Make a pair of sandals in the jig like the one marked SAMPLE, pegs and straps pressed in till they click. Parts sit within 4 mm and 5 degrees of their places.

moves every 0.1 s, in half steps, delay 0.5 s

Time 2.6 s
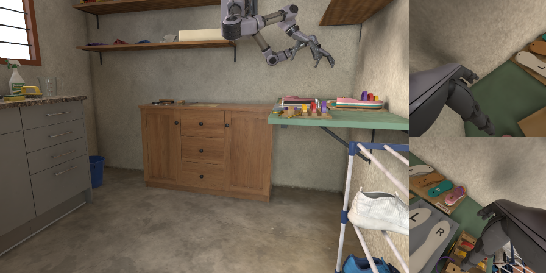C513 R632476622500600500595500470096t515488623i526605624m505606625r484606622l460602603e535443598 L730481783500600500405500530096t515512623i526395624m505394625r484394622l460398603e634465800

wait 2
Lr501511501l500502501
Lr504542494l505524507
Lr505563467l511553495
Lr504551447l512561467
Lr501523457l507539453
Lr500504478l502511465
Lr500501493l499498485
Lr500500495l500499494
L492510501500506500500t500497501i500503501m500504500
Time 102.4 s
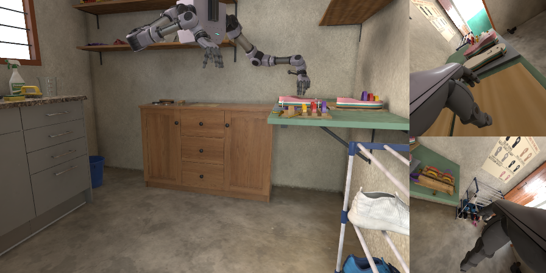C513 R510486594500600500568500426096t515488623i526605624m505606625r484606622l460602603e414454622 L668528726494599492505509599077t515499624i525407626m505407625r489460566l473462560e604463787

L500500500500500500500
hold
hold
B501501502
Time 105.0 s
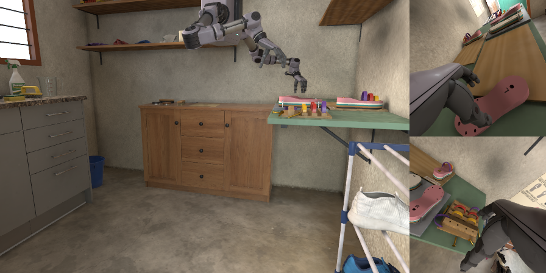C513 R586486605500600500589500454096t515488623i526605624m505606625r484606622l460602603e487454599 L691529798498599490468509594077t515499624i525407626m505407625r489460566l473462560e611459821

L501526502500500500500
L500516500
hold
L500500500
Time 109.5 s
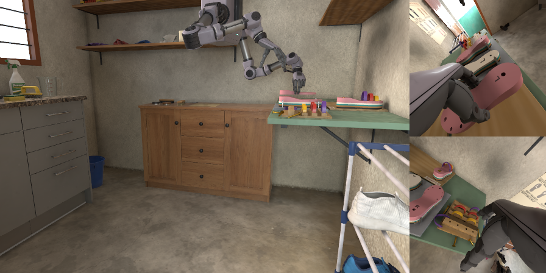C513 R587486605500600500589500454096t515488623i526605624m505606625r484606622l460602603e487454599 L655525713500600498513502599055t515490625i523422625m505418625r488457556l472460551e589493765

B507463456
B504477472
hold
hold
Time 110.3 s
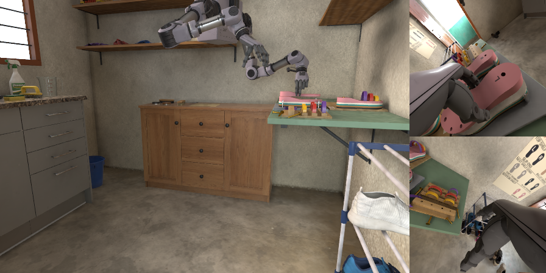C513 R559486578500600500580500439096t515488623i526605624m505606625r484606622l460602603e460453589 L645526672499600498529502596055t515490625i523422625m505418625r488457556l472460551e588493736

L499504498500502500500
L498508494500506500500
L500508494
L501508497
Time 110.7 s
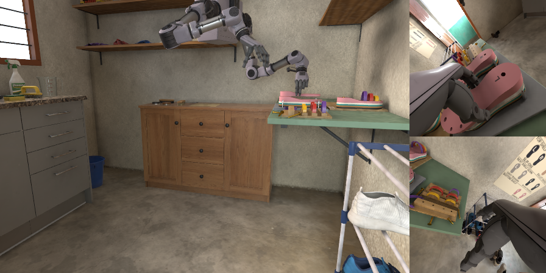C513 R560486579500600500580500440096t515488623i526605624m505606625r484606622l460602603e461454589 L646526674499600498529502596055t515490625i523422625m505418625r488457556l472460551e588493737

L500518500
L498526501
L498520501
hold
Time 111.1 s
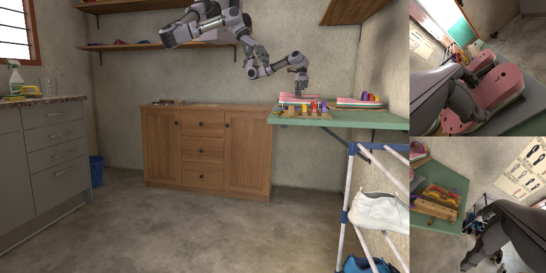C513 R560486579500600500580500440096t515488623i526605624m505606625r484606622l460602603e461454589 L646527673499600498531502595055t515490625i523422625m505418625r488457556l472460551e588493736

hold
hold
hold
Rm500499500
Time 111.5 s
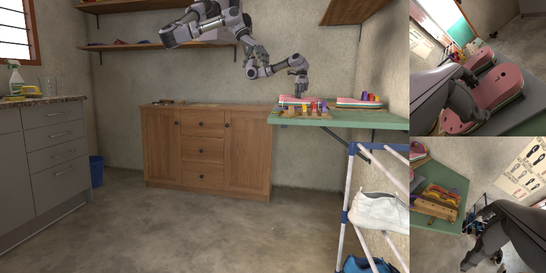C513 R560486579500600500580500440096t515488623i526605624m505606625r484606622l460602603e461454589 L645531673499600498531502595055t515490625i523422625m505418625r488457556l472460551e588493735

Rm500485500r501492501l500499501
Rm500453485r503462496l504480506
Ri500499500m500445465r505438470l511449497
Rm500457453r504446450l512438470
Rm500482464r502472454l508459452
Rr500495473l502485463
Rm500499494l500499484
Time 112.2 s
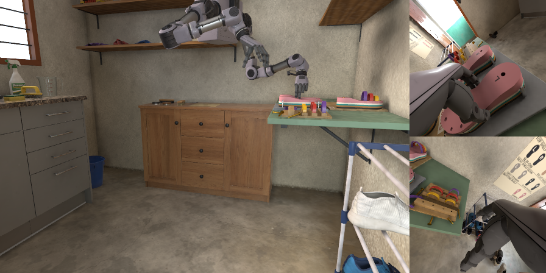C513 R560486579500600500580500440096t515488623i526605624m505603625r484605622l460602603e461454589 L645531673499600498531502595055t515490625i523422625m505418625r488457556l472460551e588493736

Rr500501495l500500495
R500498500t500503501i499492501l500501496
R500496500t500507501i499489501
R500496500t500510501i499487501
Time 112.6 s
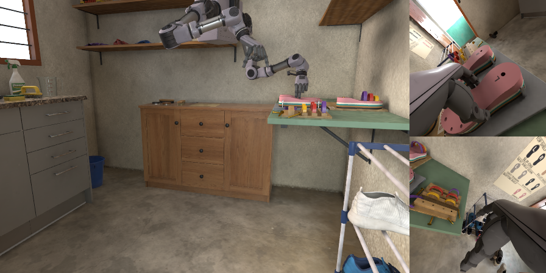C513 R560486579500600500580500440072t515488623i526604625m505545580r489540577l473537578e461454589 L645531673499600498531502595055t515490625i523422625m505418625r488457556l472460551e588493736

Rt500511500i499489500
Rt500510500i499490500
Rt500510500i499490500
Rt500511500i499489500
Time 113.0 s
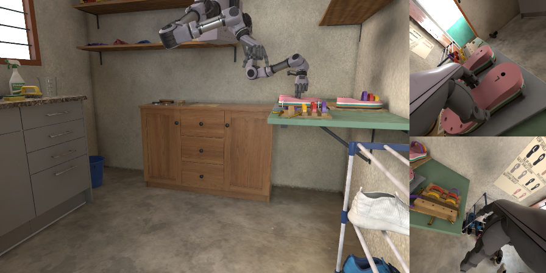C513 R560486579500600500580500440068t515489623i525600625m505544574r489540566l473537560e461453589 L645531673499600498531502595055t515490625i523422625m505418625r488457556l472460551e588493736

Rt500511500i499489500
Rt500511500i499489500
R501500502t500510500i499489500
R502500506504500499500t500508500i499489500
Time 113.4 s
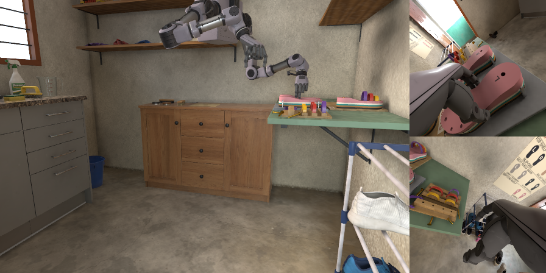C513 R560486579500600500580500440049t515501624i524587626m505544574r489540566l473537559e461453589 L645531673499600498531502595055t515490625i523422625m505418625r488457556l472460551e588493736

R504500513508498497500t500508500i500495500
R504502520513498496500t500509500i500495500
R507502527517498494500t500510500
R508502535521496493500t501509498i499487496m500500499r500500499
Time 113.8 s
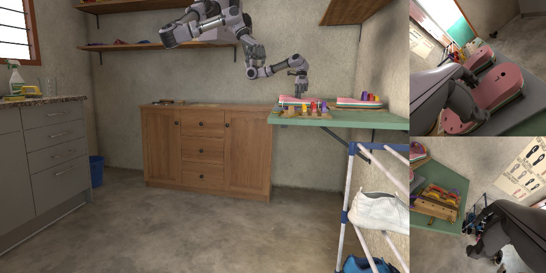C513 R560486579500600500580500440028t515515624i523572626m505544574r489540566l473537559e461453589 L645531673499600498531502595055t515490625i523422625m505418625r488457556l472460551e588493736

R510500543527496491500t500499500i500499500m500499500r500499500
R511494545532498489500t499500500m500499500r500499500
R513490551536498488500t500505499i500498499m500500499r500500499
R514484554539500485500t502522493i498480491m500500497r500501498l500500498
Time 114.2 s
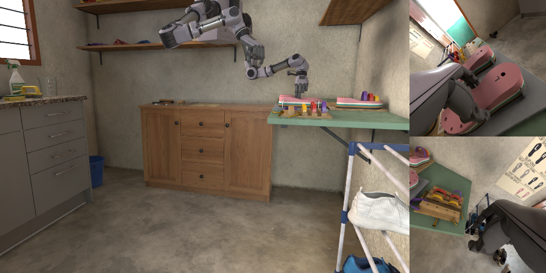C513 R561486582502600506580502441015t515524624i522564626m505544574r489540566l473537559e460453589 L646531673499600498531502595055t515490625i523422625m505418625r488457556l472460551e588493736

R516478556545502483500t500500501i500502500m500501500r500501500l500500501
R515470552549502484500t500502500i500500501l500501500
R516460547551504483500t500492503i501511504m500500502l500500501
R516450543557508481500t500496501
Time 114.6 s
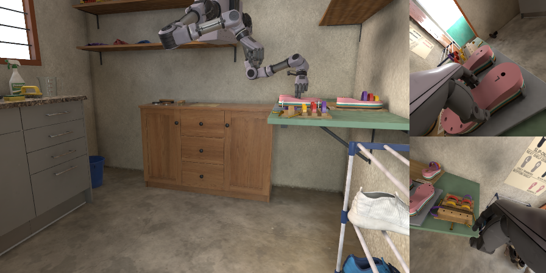C513 R564485594509596528582509444008t515529624i522560625m505543574r489539566l473537559e460455591 L645531673499600498531502595055t515490625i523422625m505418625r488457556l472460551e588493736

R518444534561512482500
R517438520566516482500
R518432504570518481500
R516430484570522483500
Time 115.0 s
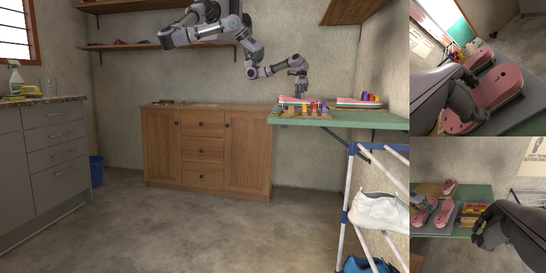C513 R567480605519582554583516447000t515536623i521555624m505544573r489540565l473538559e458456592 L645531673499600498531502595055t515490625i523422625m505418625r488457556l472460551e588493736

R514432466573526484500
R511438446575530485500
R508446422580534486500
R503460402583536489500
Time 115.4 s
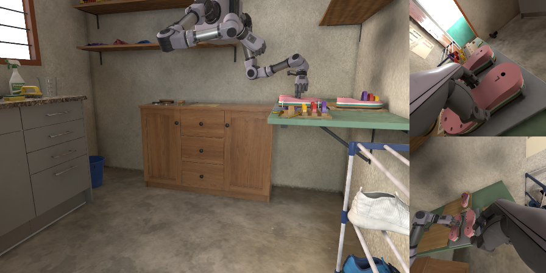C513 R571466614534546582582529450005t515532624i522561626m505543574r489541566l473537559e457457595 L646531673499600498531502595055t515490625i523422625m505418625r488457556l472460551e588493736

R497480385583538491500
R489502371587542494500
R480526363585546497500
R472550360587548501500
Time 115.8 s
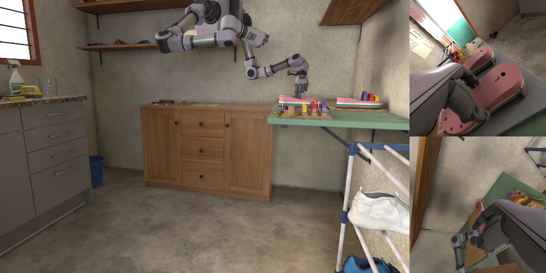C513 R575449607553494585577546455005t515532624i522561626m505543574r489541566l473537559e454458598 L645531673499600498531502595055t515490625i523422625m505418625r488457556l472460551e588493736

R465570364587548503500
R461590370590552506500
R461602384587554513500
R465602408578550520500
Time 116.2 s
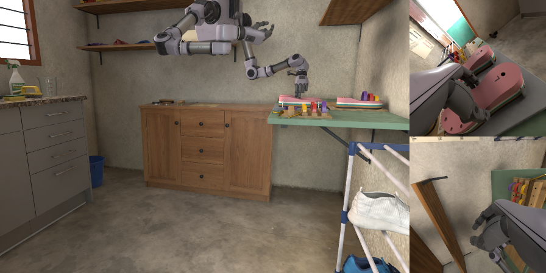C513 R575443577572443540568568472005t515532624i522561626m505543574r489541566l473537559e450460603 L646531673499600498531502595055t515490625i523422625m505418625r488457556l472460551e588493736

R469594432570544525500
R471586451560538528500
R464582461555534532500
R453584472553530537500
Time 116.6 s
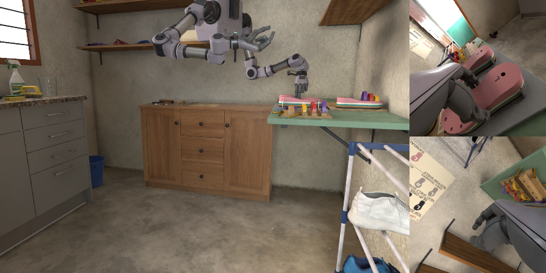C513 R568456548577439480561579494005t515532624i522561626m505543574r489541566l473537559e449461605 L645531673499600498531502595055t515490625i523422625m505418625r488457556l472460551e588493736

R442582479551528540500
R431582489554528541500
R424574500554528541500
R419562510551524540500
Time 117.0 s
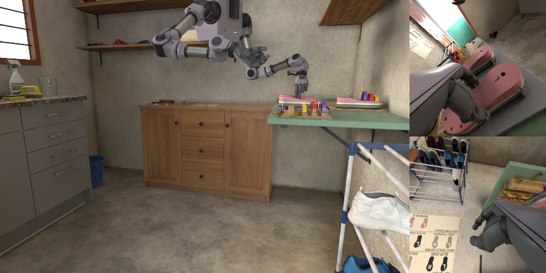C513 R560479530569477431549585520005t515532624i522561626m505543574r489541566l473537559e450462605 L645531673499600498531502595055t515490625i523422625m505418625r488457556l472460551e588493736

R418552519551522540500
R420538527549520539500
R424526532546518535500
R427512535543514534500
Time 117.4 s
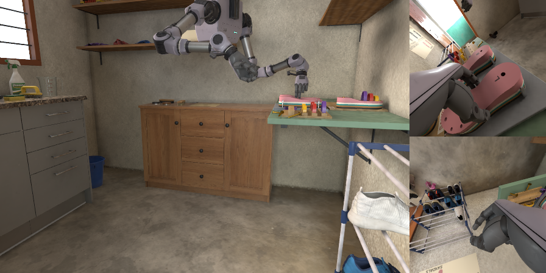C513 R545502525549531418529582549005t515532624i522561626m505543574r489541566l473537559e451457598 L646531673499600498531502595055t515490625i523422625m505418625r488457556l472460551e588493736

R434502537540512531500
R442494536537510528500
R448490534534508525500
R455484530530506521500
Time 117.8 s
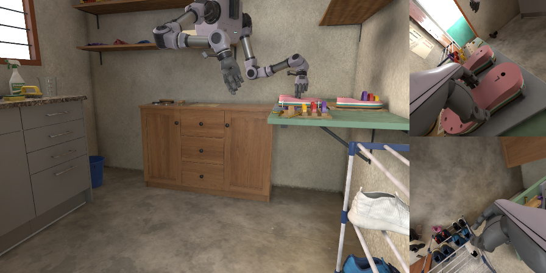C513 R526514530522570432517566573005t515532624i522561626m505543574r489541566l473537559e452451593 L646531673499600498531502595055t515490625i523422625m505418625r488457556l472460551e588493736

R460482526525504519500
R468482523522502516500
R475484519519502513500
R482486515514502510500
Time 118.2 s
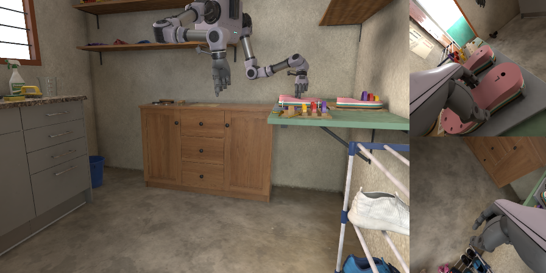C513 R513515538502587451512548587005t515532624i522561626m505543574r489541566l473537559e452447591 L645531673499600498531502595055t515490625i523422625m505418625r488457556l472460551e588493736

R485488511511502507500
R489492506506500506500
R494498502503500503500
R501500502
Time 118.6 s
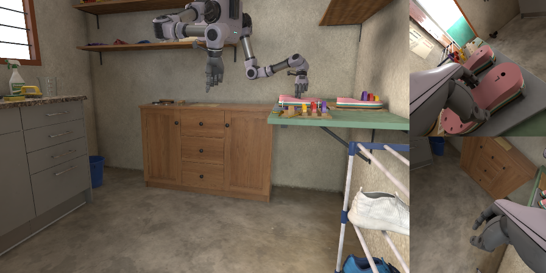C513 R503511546486595471509530595005t515532624i522561626m505543574r489541566l473537559e453443588 L645531673499600498531502595055t515490625i523422625m505418625r488457556l472460551e588493736

hold
hold
hold
Lt501488499i500505499m500506499
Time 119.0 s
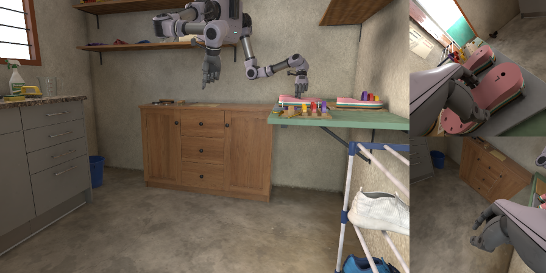C513 R500509548481596478508524597005t515532624i522561626m505543574r489541566l473537559e453443588 L645531673499600498531502595055t515490625i523422625m505418625r488457556l472460551e588493736

Lt500499500i500501500m500501500
Lt500501500i500499500m500499500
hold
Lt500501500i500499500m500499500
Li500499500m500499500
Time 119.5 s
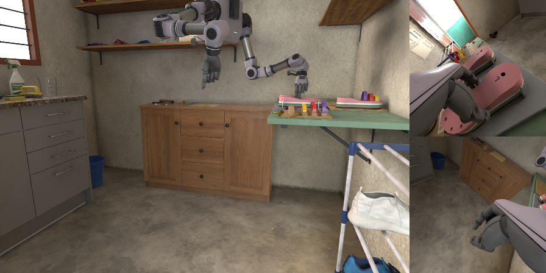C513 R500509548481596478508524597005t515532624i522561626m505543574r489541566l473537559e453443588 L645531673499600498531502595057t515492625i523421625m505417625r488457556l472460551e588493736

Lt500504500i500495500m500495500
Lt500507500i501489500m500493500r500502504l500502504
Lt500506500r500503506l501503505
Lt500502500r500502508l501502506
R500512500 L500490500l500501505
R500538500 L500470500r500500504
R500566500 L504454505500494500500l500500502
R501586502 L509454514500484500500
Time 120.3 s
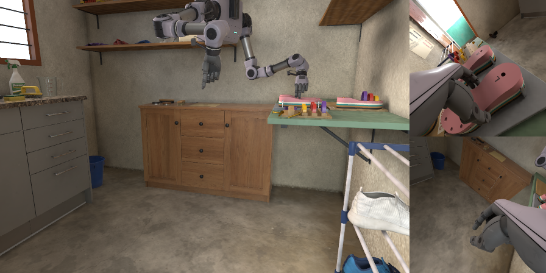C513 R500509548481596478508524597005t515532624i522561626m505543574r489541566l473537559e453443588 L645531673499600498531502595067t515496625i524415626m505412625r488458557l472460551e588493736

R501586502 L512460523501476502500
R501568502 L515470531501468502500
R503544501 L517478532500464500500
R500520500 L518480534500462500500
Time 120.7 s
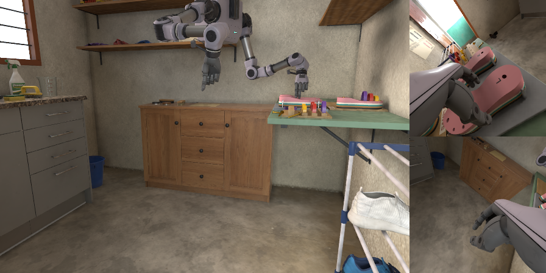C513 R500515548481596478508523597005t515532624i522561626m505543574r489541566l473537559e456452591 L646527673500600498531502595074t515498625i525409626m505409625r489460565l473462559e588493736

L518480534502462499500
L518480534502462499500
L518480534500462500500
L518478536500462500500
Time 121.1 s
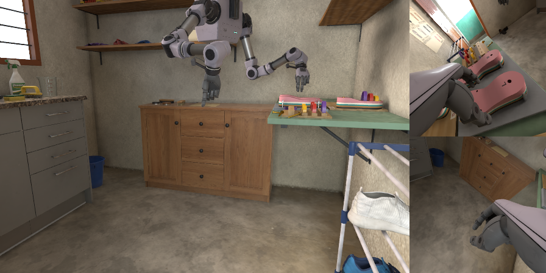C513 R500531548481596479508523597005t515532624i522561626m505543574r489541566l473537559e464466597 L649519679500600499511501599074t515498625i525409626m505409625r489460566l473462559e589493745

L518478534500462500500
L518480534502464499500
L516482530502468499500
L512486523500474500500
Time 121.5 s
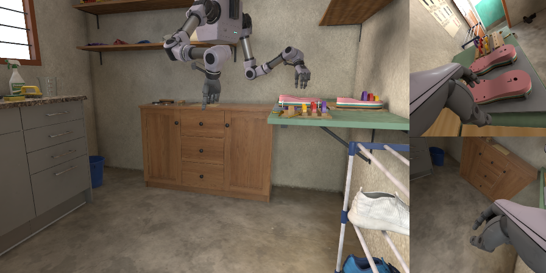C513 R500532548481596478508524597005t515532624i522561626m505543574r489541566l473537559e465466598 L652515685500600499485501599074t515498625i525409626m505409625r489460566l473462559e588493752

L509490514500482500500
L504496507
hold
hold
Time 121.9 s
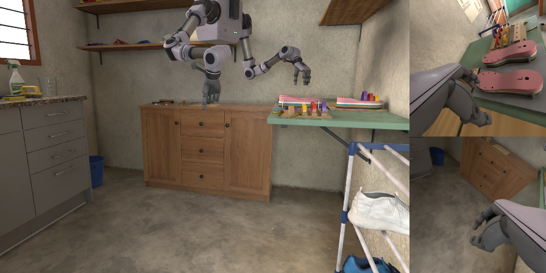C513 R500532548481596478508524597005t515532624i522561626m505543574r489541566l473537559e465466598 L656509694500600500455500589074t515498625i525409626m505409625r489460566l473462559e587491762

hold
B500502503
B501505512
B502511526
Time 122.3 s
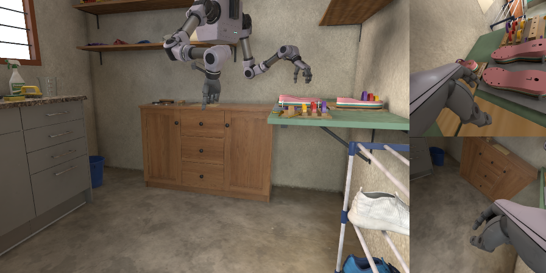C513 R500532548481596478508524597005t515532624i522561626m505543574r489541566l473537559e465466598 L658508697500600500446500584074t515498625i525409626m505409625r489460566l473462559e587490764

B502517541
B503523554
B504527562
B504529568
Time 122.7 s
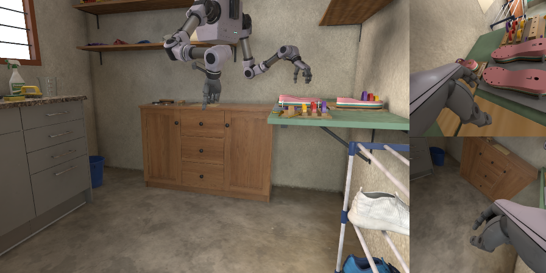C513 R501532548481596478508524597005t515532624i522561626m505543574r489541566l473537559e465466598 L658508698500600500445500584074t515498625i525409626m505409625r489460566l473462559e587490764

L500500500 B503530572
B503530571
B503529567
B503525560
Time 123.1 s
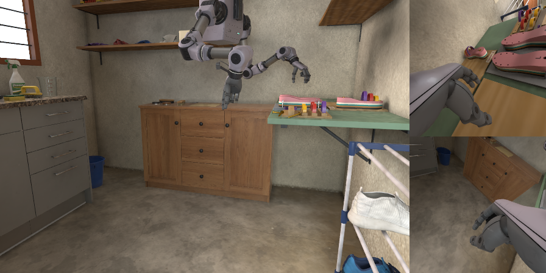C513 R528532553484596476494524597005t515532624i522561626m505543574r489541566l473537559e483466596 L663508722500600500434500575074t515498625i525409626m505409625r489460566l473462559e585490776

B503522553
B503517541
B502511527
B501505512
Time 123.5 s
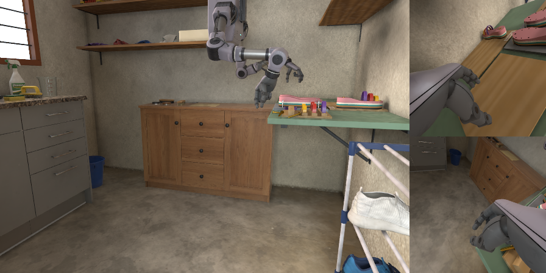C513 R570532567490596473474524594005t515532624i522561626m505543574r489541566l473537559e515466600 L665508762500600500420500560074t515498625i525409626m505409625r489460566l473462559e577490798

hold
hold
hold
hold
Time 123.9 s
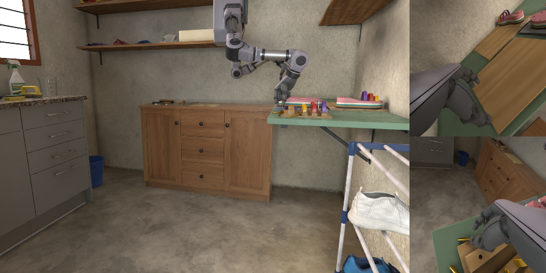C513 R597532583494596472460524588005t515532624i522561626m505543574r489541566l473537559e541466608 L661508790500600500411500546074t515498625i525409626m505409625r489460566l473462559e566490813

R491514486
R483528474498500501500
R487532481
R499530496
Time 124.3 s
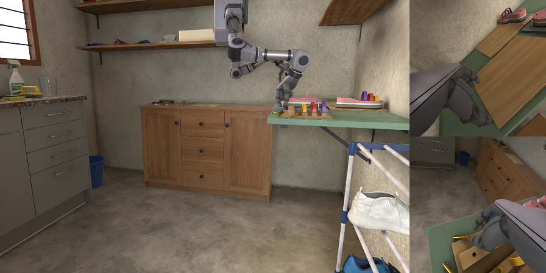C513 R597532583494596472459524588005t515532624i522561626m505543574r489541566l473537559e542466608 L661508790500600500411500546074t515498625i525409626m505409625r489460566l473462559e566490813

R503528501
R503526501
R500514500
hold
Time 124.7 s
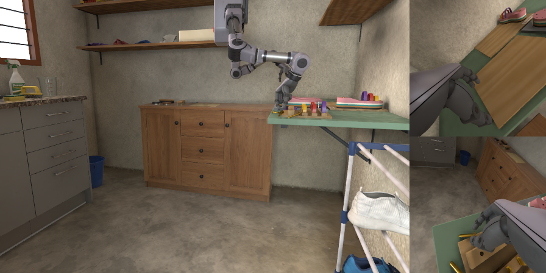C513 R595537579494596471459524588005t515532624i522561626m505543574r489541566l473537559e543468609 L661508790500600500411500546074t515498625i525409626m505409625r489460566l473462559e566490813

R500502500
hold
Rt500501500i500498500
Rt499504500i499495500
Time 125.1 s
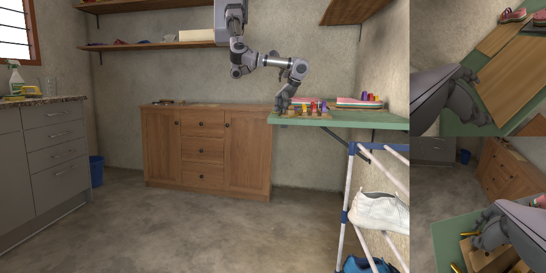C513 R595542579494596471459524588006t515532624i522561626m505543574r489541566l473537559e545471612 L661508790500600500411500546074t515498625i525409626m505409625r489460566l473462559e566490813

Ri499495500
R499500503t499505500i499494500
Rt500505500i500494500
Rt500506500i500494500
Rt500504499i500497499
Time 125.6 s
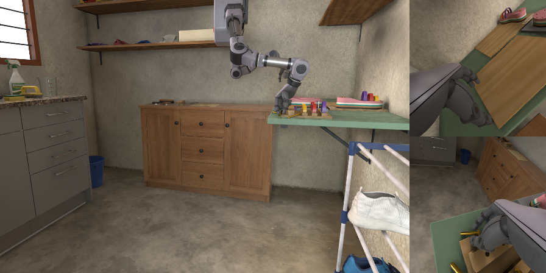C513 R595542579494595471459525588004t516533624i522559626m505543574r489541566l473537559e545471612 L661508790500600500411500546074t515498625i525409626m505409625r489460566l473462559e566490813

Rt500507497i499494497m500500499
Rt501511496i499491496m500500497r500500497l500500497
R500502500t501513496
Rt502512497i500495497m500500497r500500497
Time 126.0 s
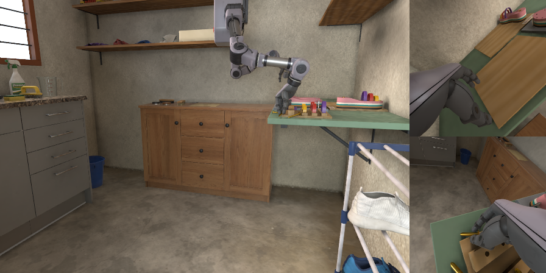C513 R595542579494595471459525588000t515534625i521554626m505543574r489541566l473537559e545471612 L661508790500600500411500546074t515498625i525409626m505409625r489460566l473462559e566490813

Ri500495497m500500497r500500497l500500498
hold
Ri500495497m500500497r500500497l500500498
hold
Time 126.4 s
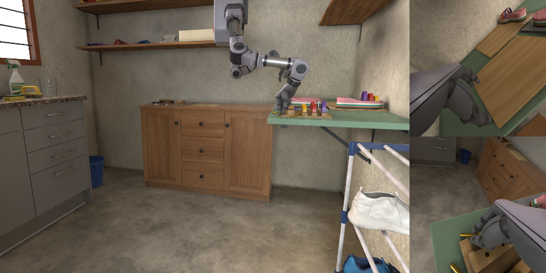C513 R595542579494595471459524588000t514534625i521550625m505543572r489541563l473537557e545471612 L661508790500600500411500546074t515498625i525409626m505409625r489460566l473462559e566490813

R502498499i500495497m500500497r500501497l500501498 L503500497
R502484499 L514502478494504496500
R502468499m500500497r500501498l500501498 L527502455489508491500
R499462498 L537504433483512487500
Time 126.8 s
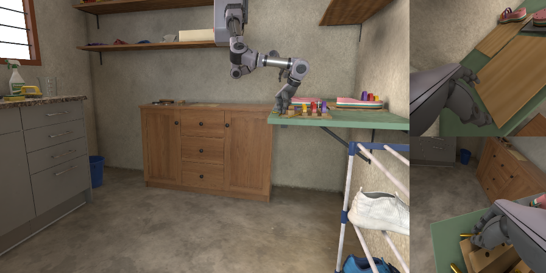C513 R595542579494595471459524588000t514534625i521550625m505544569r489541560l473537555e545471612 L661508790500600500411500546074t515498625i525409626m505409625r489460566l473462559e566490813

R499462498m500501498r500501498l500501498 L544506422480514485500
R500462500 L549506418480514484500
R500460500 L550508416478514484500
R500460500 L549508418478514484500
